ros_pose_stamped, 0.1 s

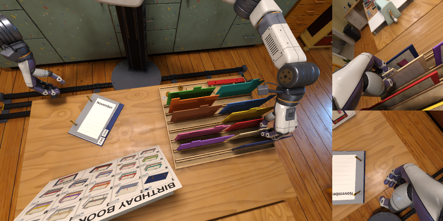R 529 -153 102, -16 59 -79, 67 -52 -53, 31, tips 15 24 124, 21 70 125, 4 70 125, -13 71 121, -27 73 109. L 610 657 130, 0 0 -100, -96 -30 0, 0, tips 18 -43 122, 23 -55 124, 5 -55 123, -13 -58 122, -28 -59 109. Base. Camera 815 269 656, -40 3 -92, -11 99 8
right_pose: {position: {x: 0.5289, y: -0.1526, z: 0.1020}, orientation: {x: -0.870, y: -0.371, z: -0.043, w: 0.321}}
right_gripper: {position: 0.0309}
right_thumb: {thumb_x: 0.0151, thumb_y: 0.0240, thumb_z: 0.1241}
right_index: {index_x: 0.0209, index_y: 0.0695, index_z: 0.1250}
right_middle: {middle_x: 0.0039, middle_y: 0.0703, middle_z: 0.1251}
right_ring: {ring_x: -0.0126, ring_y: 0.0706, ring_z: 0.1214}
right_little: {little_x: -0.0274, little_y: 0.0727, little_z: 0.1090}
left_pose: {position: {x: 0.6103, y: 0.6569, z: 0.1296}, orientation: {x: 0.805, y: -0.593, z: -0.002, w: 0.000}}
left_gripper: {position: 0.0000}
left_thumb: {thumb_x: 0.0177, thumb_y: -0.0431, thumb_z: 0.1219}
left_index: {index_x: 0.0227, index_y: -0.0553, index_z: 0.1237}
left_middle: {middle_x: 0.0053, middle_y: -0.0554, middle_z: 0.1225}
left_ring: {ring_x: -0.0129, ring_y: -0.0577, ring_z: 0.1218}
left_little: {little_x: -0.0277, little_y: -0.0591, little_z: 0.1091}
base: {forward: 0.0000, left: 0.0000, turn_left: 0.000}

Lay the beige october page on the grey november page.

right_pose: {position: {x: 0.5288, y: -0.1527, z: 0.1020}, orientation: {x: -0.870, y: -0.371, z: -0.043, w: 0.322}}
right_gripper: {position: 0.0308}
right_thumb: {thumb_x: 0.0151, thumb_y: 0.0241, thumb_z: 0.1241}
right_index: {index_x: 0.0209, index_y: 0.0696, index_z: 0.1248}
right_little: {little_x: -0.0273, little_y: 0.0727, little_z: 0.1090}
left_pose: {position: {x: 0.6104, y: 0.6569, z: 0.1547}, orientation: {x: 0.805, y: -0.593, z: -0.002, w: 0.000}}
left_thumb: {thumb_x: 0.0206, thumb_y: -0.0677, thumb_z: 0.1089}
left_index: {index_x: 0.0209, index_y: -0.0440, index_z: 0.1187}
left_middle: {middle_x: 0.0051, middle_y: -0.0452, middle_z: 0.1171}
left_ring: {ring_x: -0.0129, ring_y: -0.0576, ring_z: 0.1218}
